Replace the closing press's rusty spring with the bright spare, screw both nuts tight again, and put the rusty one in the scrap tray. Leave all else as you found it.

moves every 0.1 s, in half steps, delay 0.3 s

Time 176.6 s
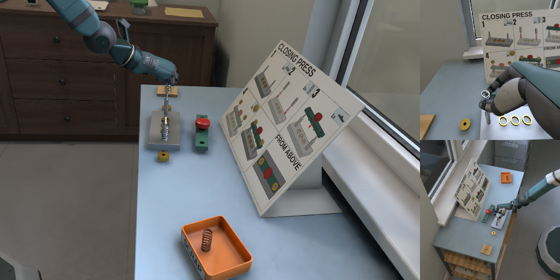C531 R481595478518572567596500474004t515533624i515561625m507544563e389496420

R498518500
R500524500
R500530500
R500534500
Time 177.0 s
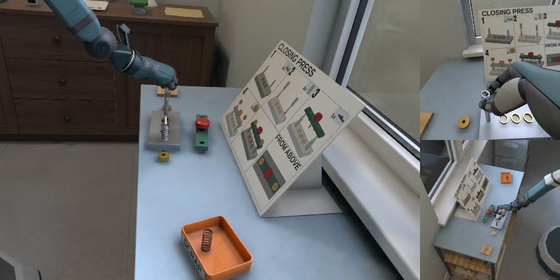C531 R481598478518572567596500474004t515533624i515561625m507544563e391497421

R500536500
R502538500
R502536500
R502530500
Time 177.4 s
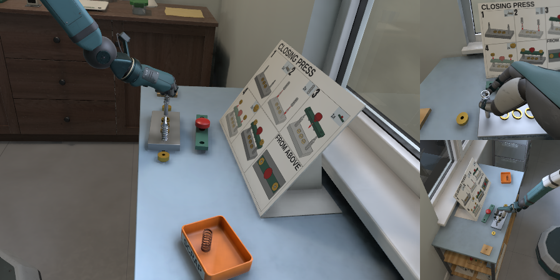C531 R481604478518572567596500474004t515533624i515561625m507544563e394500423

R502520500
R502510500t503511497m500501499
hold
hold
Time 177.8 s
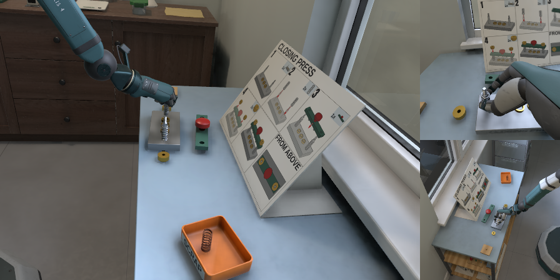C531 R481612478518572567596500474005t515532624i516560625m507544563e398504425

hold
Rt501506499i501496499
R502498501t499500500i500500501
R502496501t500498500i500502500
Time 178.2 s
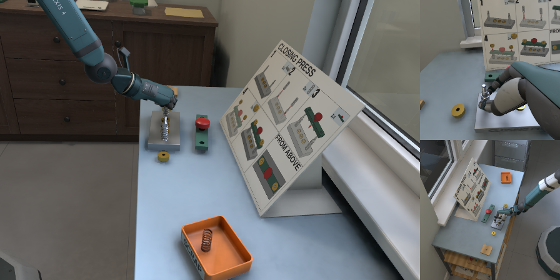C531 R481613478518572567596500474005t515532625i516560625m507545562e398505425

R500494500t500496500i499504500
R500486500t501491499i500511499m500499503
R500474500t501478499i500522500m500498504
R500456500t501482499i500519500m500500506
